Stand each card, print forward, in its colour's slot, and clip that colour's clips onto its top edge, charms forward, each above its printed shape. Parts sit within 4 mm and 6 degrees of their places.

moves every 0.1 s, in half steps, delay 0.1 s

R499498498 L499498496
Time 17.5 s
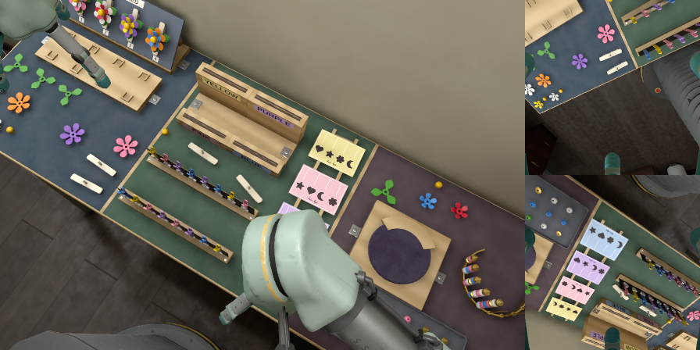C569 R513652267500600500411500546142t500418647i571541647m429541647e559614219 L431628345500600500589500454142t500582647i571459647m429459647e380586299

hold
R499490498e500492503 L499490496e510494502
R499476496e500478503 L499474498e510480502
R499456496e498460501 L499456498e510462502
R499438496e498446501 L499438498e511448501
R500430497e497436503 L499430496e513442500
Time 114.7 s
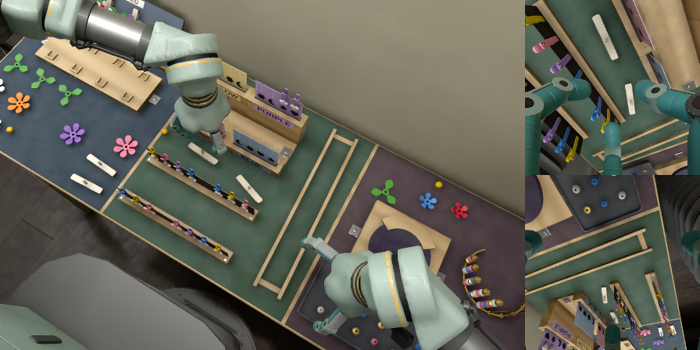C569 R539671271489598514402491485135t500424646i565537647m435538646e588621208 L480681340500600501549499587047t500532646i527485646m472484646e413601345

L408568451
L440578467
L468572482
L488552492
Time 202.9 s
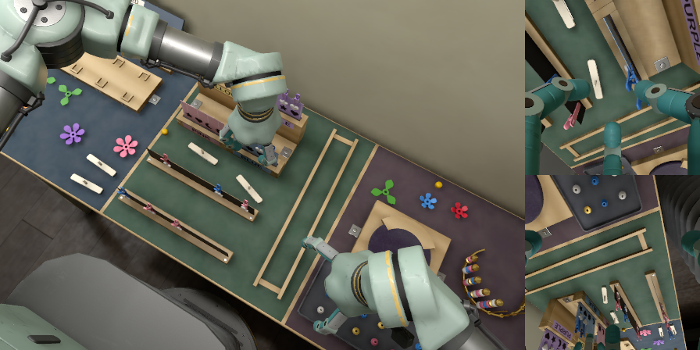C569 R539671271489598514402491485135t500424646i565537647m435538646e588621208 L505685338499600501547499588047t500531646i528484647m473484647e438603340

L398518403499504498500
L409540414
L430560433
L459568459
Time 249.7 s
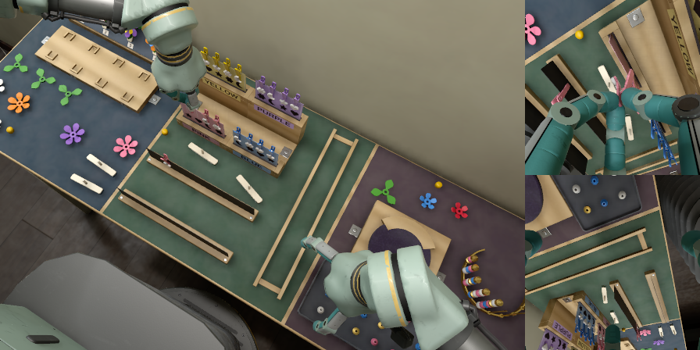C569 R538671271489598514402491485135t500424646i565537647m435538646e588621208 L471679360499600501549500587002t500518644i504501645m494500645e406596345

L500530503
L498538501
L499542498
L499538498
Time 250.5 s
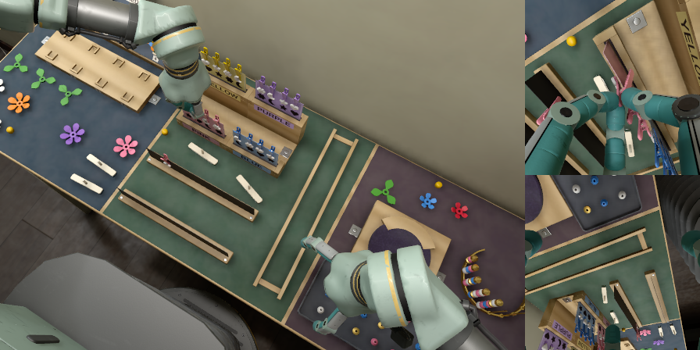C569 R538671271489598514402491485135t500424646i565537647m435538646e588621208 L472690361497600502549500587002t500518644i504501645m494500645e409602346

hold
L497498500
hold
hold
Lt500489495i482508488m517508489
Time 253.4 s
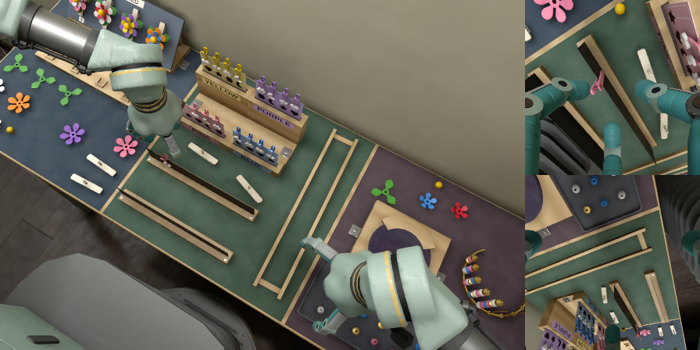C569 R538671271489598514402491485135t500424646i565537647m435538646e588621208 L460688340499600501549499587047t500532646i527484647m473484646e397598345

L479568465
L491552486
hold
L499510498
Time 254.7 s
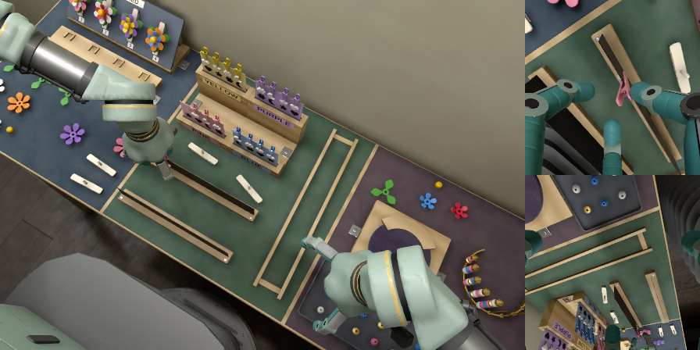C569 R538671271489598514402491485135t500424646i565537647m435538646e588621208 L456699334500600500550500587039t500527646i524486647m476486646e395606346

Lt500501500i496502500m504502500
Lt500501500i496502500m504502500
Li496502500m504502500
Li496502500m504502500
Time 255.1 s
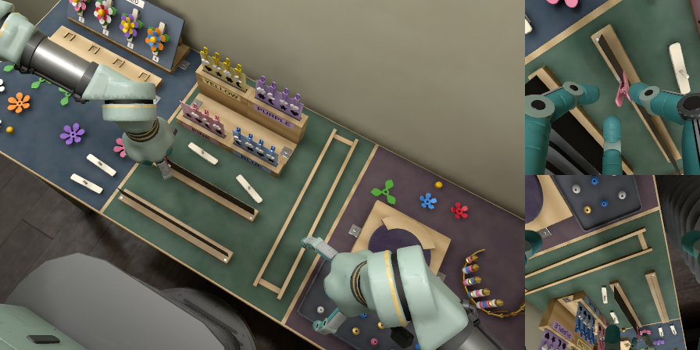C569 R538671271489598514402491485135t500424646i565537647m435538646e588621208 L456699334500600500550500587031t500526647i519489647m481489646e395606346

Li496503500m504502500
Li496503500m504502500
Li495503500m504503500
Li495502500m504503500
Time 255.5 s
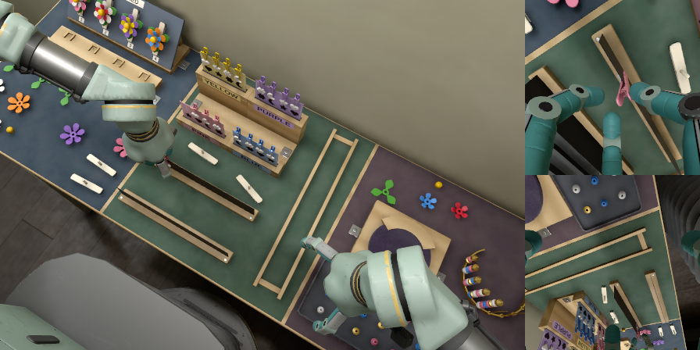C569 R538671271489598514402491485135t500424646i565537647m435538646e588621208 L456699334500600500550500587024t500527647i515492647m485491646e395606346

Li495502500m504503500
Li495503500m504502500
Li495503500m504502500
Li495503500m504502500
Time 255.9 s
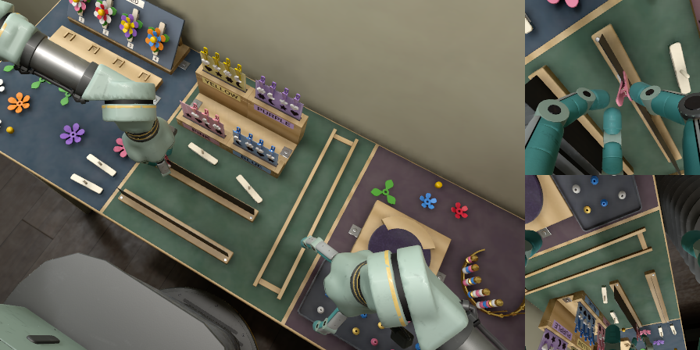C569 R538671271489598514402491485135t500424646i565537647m435538646e588621208 L456699334500600500550500587017t500526647i509495647m490494647e395606346

Li496503500m504503500
Lm505503500
Lt500496499i494503497m505502498
Lt500486495i483508489m515508490
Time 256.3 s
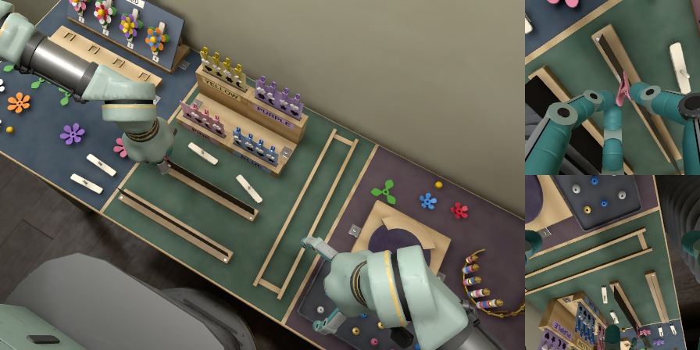C569 R538671271489598514402491485135t500424646i565537647m435538646e588621208 L456699334500600500550500587011t500526647i506498648m492496647e395606346

Lt500477490i473514478m525514479
Lt500472485i467517468m532517470
Lm531516471
hold
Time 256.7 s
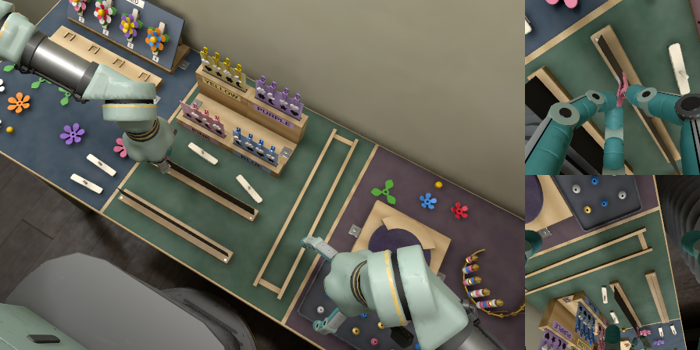C569 R538671271489598514402491485135t500424646i565537647m435538646e588621208 L456699335500600500550500587005t500522646i504500646m494499646e395606346

Lt500476487i468516470m531515472
hold
hold
L497480497
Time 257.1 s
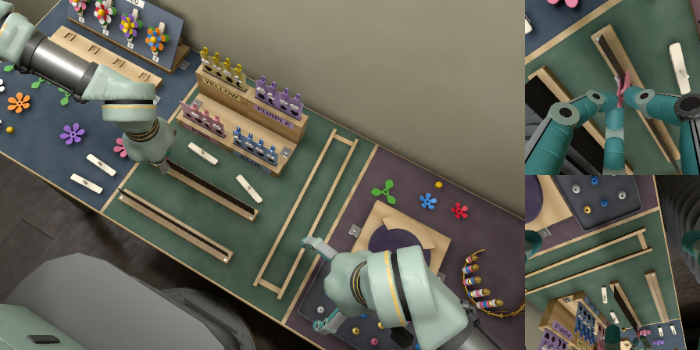C569 R538671271489598514402491485135t500424646i565537647m435538646e588621208 L456699334500600500550500587004t500520645i504500646m495500645e395606346

L497460497
L497430497
L500412503
L504406527500498500500e492438491
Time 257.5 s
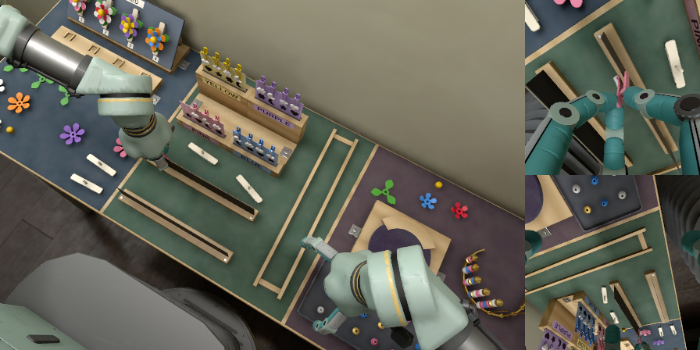C569 R538671271489598514402491485135t500424646i565537647m435538646e588621208 L456692334500600500550500587004t500520645i504500646m495499645e394603346

L511416558
L518440589
L525462604
L532482606501498502500
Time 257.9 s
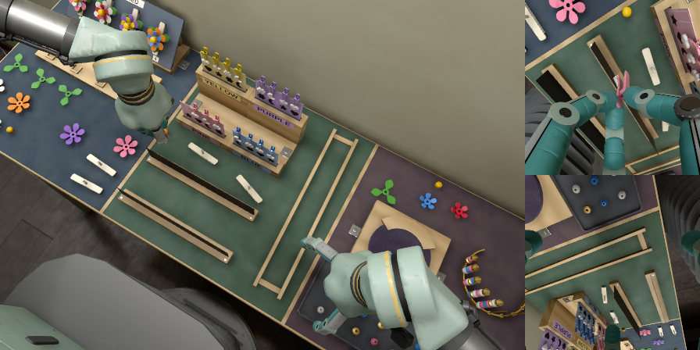C569 R538671271489598514402491485135t500424646i565537647m435538646e588621208 L457681342500600500549500587004t500520645i504500646m495499645e392594344

L538492601
L536498582
L530500563
L519500536
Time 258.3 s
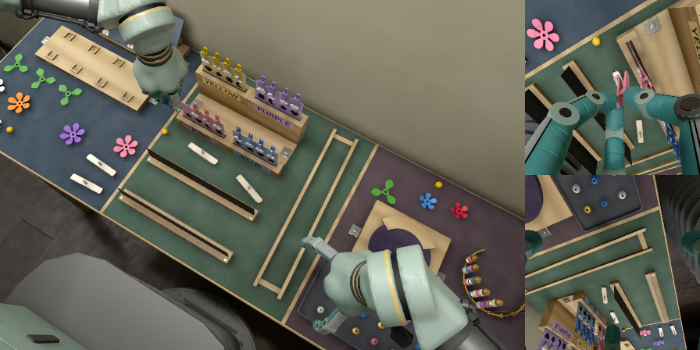C569 R538671271489598514402491485135t500424646i565537647m435538646e588621208 L464679360499600500548500588004t500520645i504500646m495499645e399594345

hold
L501498504500500500500
hold
hold
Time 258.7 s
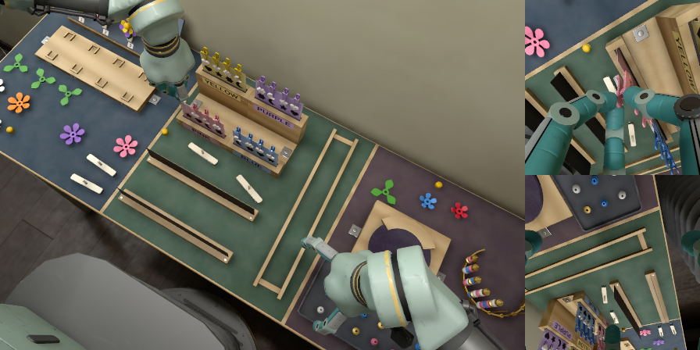C569 R538671271489598514402491485135t500424646i565537647m435538646e588621208 L466679363499600500548500588004t500520645i504500646m495499645e402595345

hold
L500502500501500502500
L501508502503500503500
L501520502
L500530500
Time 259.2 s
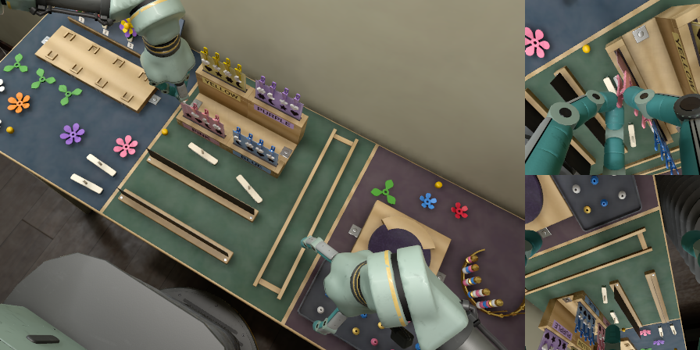C569 R538671271489598514402491485135t500424646i565537647m435538646e588621208 L466680364498600501548500588004t500520645i504500646m495499645e403596345

L499538498
L497540497
L497538497
L499530498
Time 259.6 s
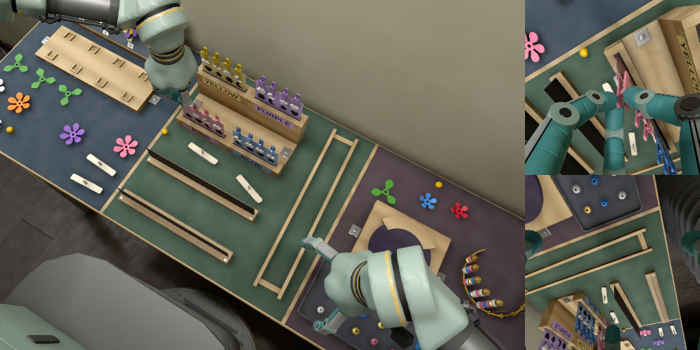C569 R539671271489598514402491485135t500424646i565537647m435538646e588621208 L466684364497600501548500588004t500520645i504500646m495499645e404599346

L499522498
L497514500
hold
hold
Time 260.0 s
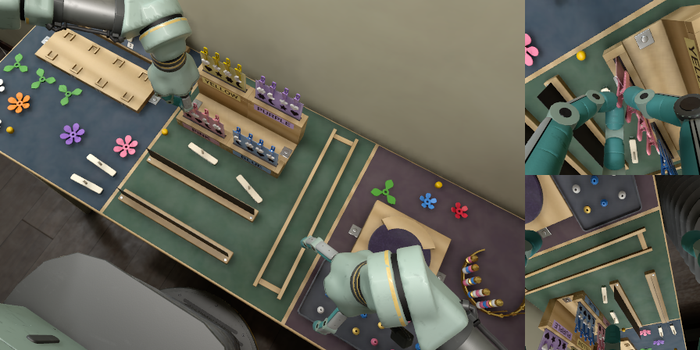C569 R538671271489598514402491485135t500424646i565537647m435538646e588621208 L466690364498600501548500588004t500520645i504500646m495499645e405602346

L497500497
hold
hold
hold
L498496501t500488494i482509487m517508488
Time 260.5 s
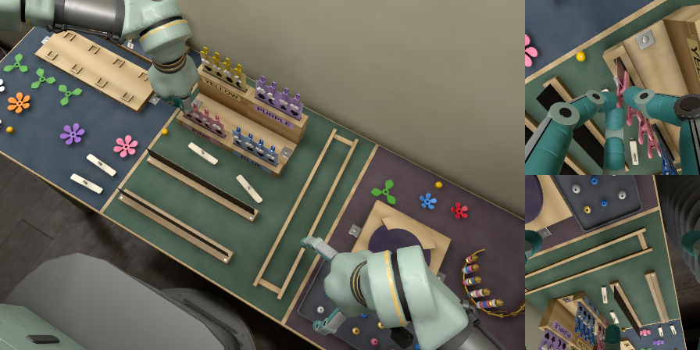C569 R538671271489598514402491485135t500424646i565537647m435538646e588621208 L466691364498600501548500588004t500520645i504500646m495499645e405602346

L501496504t500499500i499500500m501500500
Lt500501500i501500500m499500500
L501498502t500501499i502500499m498500499
Lt500502499i502499499m497500499
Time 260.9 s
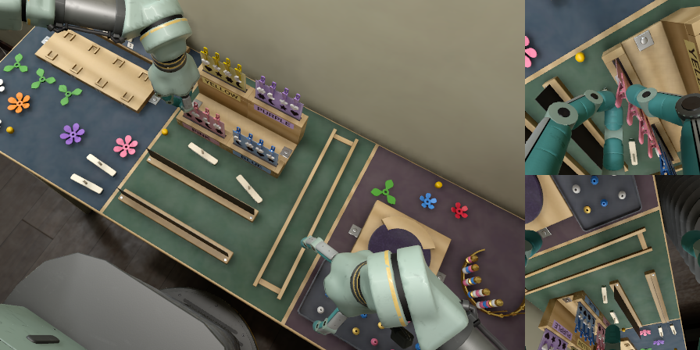C569 R538671271489598514402491485135t500424646i565537647m435538646e588621208 L466691365498600501548500588008t500523646i506498647m493498647e405602346

L497498497t500507500i510494499m490494500
L495498494t500518501i524485499m481488501
L494496489t500515501i521487500m483488501
L493496488t500507501i513491501
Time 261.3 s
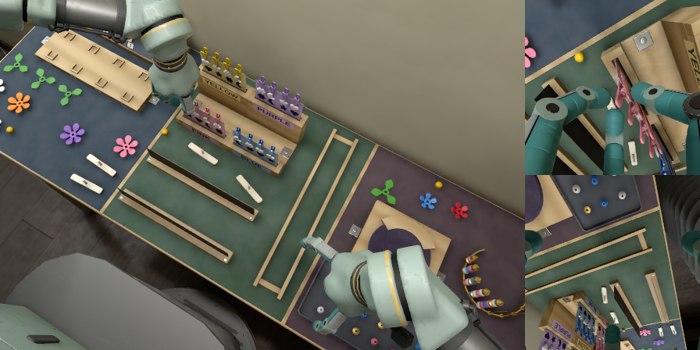C569 R538671271489598514402491485135t500424646i565537647m435538646e588621208 L466691365498600501548500588027t500531646i514493646m484493646e405603346

L493496488t500497500
L494498492t500494500m498498500
L495498494t500493500
L496496498
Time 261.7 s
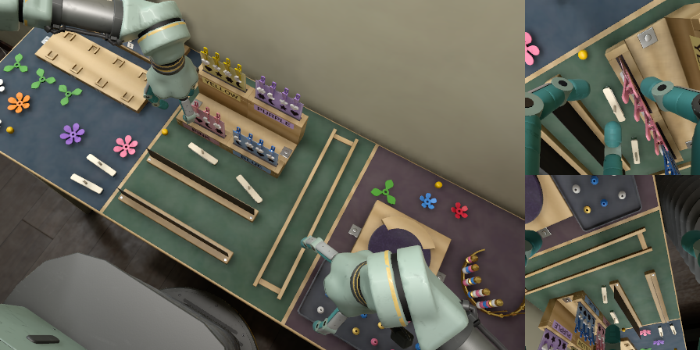C569 R538671271489598514402491485135t500424646i565537647m435538646e588621208 L465691363498600501548500588050t500536646i528484647m473485647e404602346

L498488501
L498468501
L497444500500498500500
L485426491500488497500
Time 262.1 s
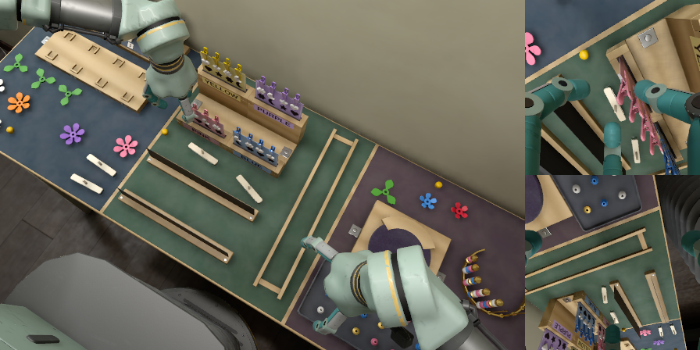C569 R538671271489598514402491485135t500424646i565537647m435538646e588621208 L465690363498600501548500588047t500531646i528484647m473484647e404601346

L471420483499476496500
L456436474498464494500
L449456469497456493500
L445476467497454493500e436488490
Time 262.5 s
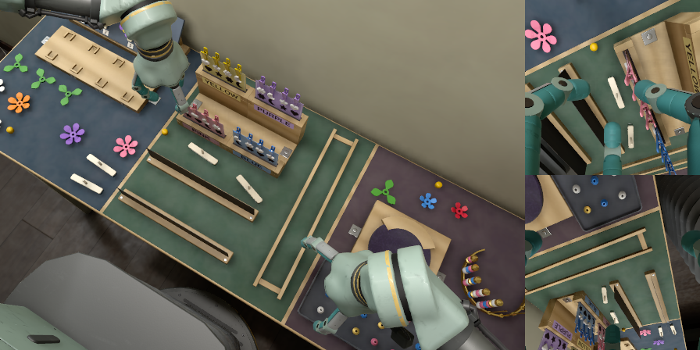C569 R539671271489598514402491485135t500424646i565537647m435538646e588621208 L462678361499600501539499592047t500531646i528484647m473484647e397595345

L445482467497452493500e434492489
L444486469495452494500e433496487
L446484469495452494500e433506487
L445486467495452494500e431506484
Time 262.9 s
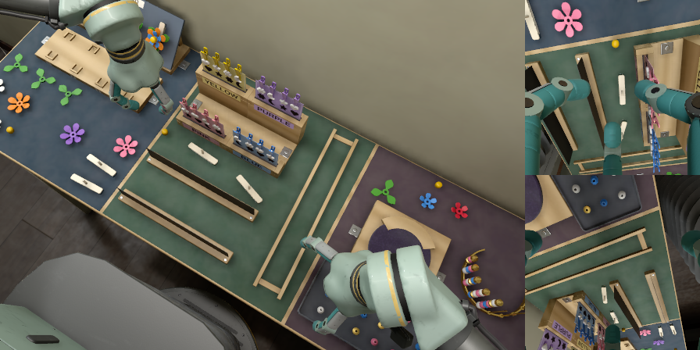C569 R538671271489598514402491485135t500424646i565537647m435538646e588621208 L455675357503600500517500599047t500531646i528484647m473484647e385593343

L445484467497454493500e431508481
R499498498 L445484467498454494500
L445484467498454494500
L445484467497452493500
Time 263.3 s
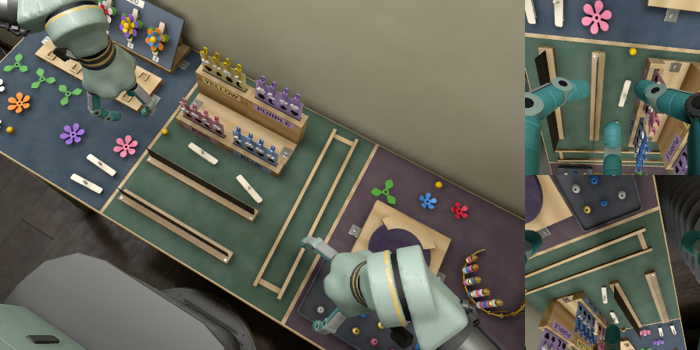C569 R538671271489598514402491485135t500424646i565537647m435538646e588621208 L445672351508600499486502599047t500531646i528484647m473484647e373594339

L446484469497452493500
L445486467497452493500
L446486469496456495500
L455488472496462495500
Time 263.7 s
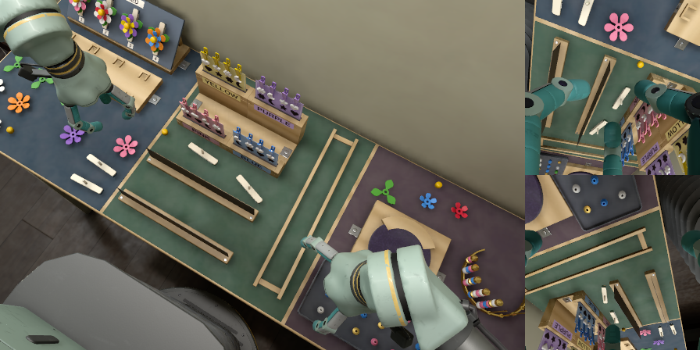C569 R538671271489598514402491485135t500424646i565537647m435538646e588621208 L436670346512599500460505592047t500531646i528484647m473484647e361596334

L467488478497470497500
L481492487
L491496492499492498500
L497498497
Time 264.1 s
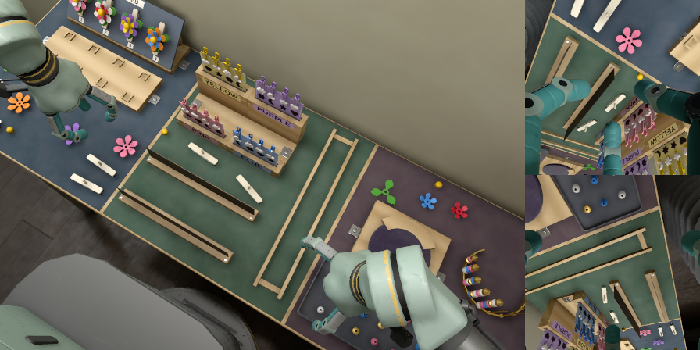C569 R538671271489598514402491485135t500424646i565537647m435538646e588621208 L430668342514599501444507582047t500531646i528484647m473484647e353598330

hold
hold
hold
hold
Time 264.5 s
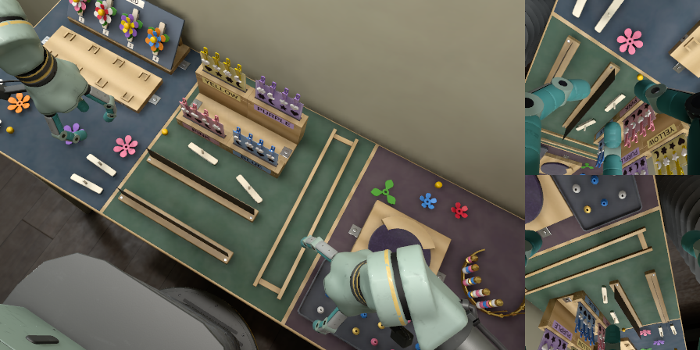C569 R538671271489598514402491485135t500424646i565537647m435538646e588621208 L430668342515599501443508582047t500531646i528484647m473484647e352599330

hold
hold
hold
hold
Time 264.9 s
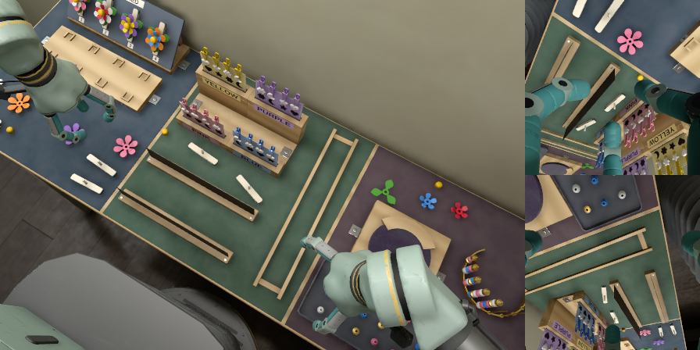C569 R538671271489598514402491485135t500424646i565537647m435538646e588621208 L430668342515599501443508582047t500531646i528484647m473484647e352599330

hold
hold
hold
hold
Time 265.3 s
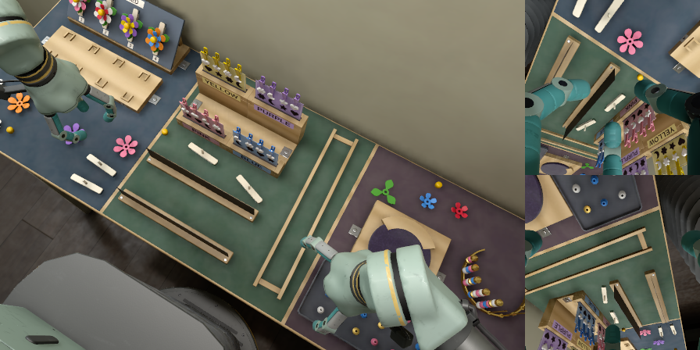C569 R538671271489598514402491485135t500424646i565537647m435538646e588621208 L430669342515599501443508582047t500531646i528484647m473484647e352599330

done
